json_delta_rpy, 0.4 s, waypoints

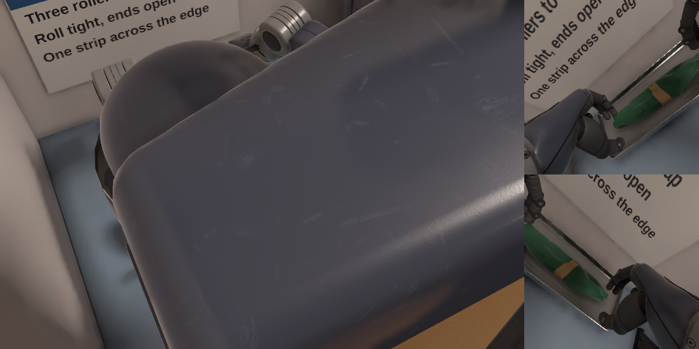R 628 -39 932, 7 1 -100, 99 12 7, 40, tips 15 19 124, 24 75 125, 6 74 125, -10 40 66, -21 39 59. L 627 179 932, 7 -1 -100, -99 11 -7, 40, tips 15 -20 125, 24 -74 125, 6 -74 125, -10 -41 66, -21 -39 60. Base. Camera -123 266 1643, 57 -25 -78, -44 -90 -3

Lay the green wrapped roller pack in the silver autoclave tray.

{"right": {"position": {"x": -80.5, "y": -12.5, "z": 25.3}, "rotation": {"roll": 0.3, "pitch": -3.9, "yaw": 0.4}, "thumb": {"thumb_x": 0.1, "thumb_y": -0.4, "thumb_z": 0.0}, "index": {"index_x": 0.1, "index_y": -0.7, "index_z": 0.0}, "ring": {"ring_x": -0.1, "ring_y": 0.3, "ring_z": -0.3}, "little": {"little_x": 0.6, "little_y": 0.4, "little_z": -0.8}}, "left": {"position": {"x": -76.8, "y": -6.1, "z": 25.1}, "rotation": {"roll": -0.2, "pitch": -4.1, "yaw": -2.1}, "thumb": {"thumb_x": 0.2, "thumb_y": 0.1, "thumb_z": 0.0}, "index": {"index_x": 0.2, "index_y": 0.3, "index_z": -0.1}, "ring": {"ring_x": 0.0, "ring_y": 0.0, "ring_z": 0.2}, "little": {"little_x": 0.3, "little_y": -0.3, "little_z": 0.3}}}
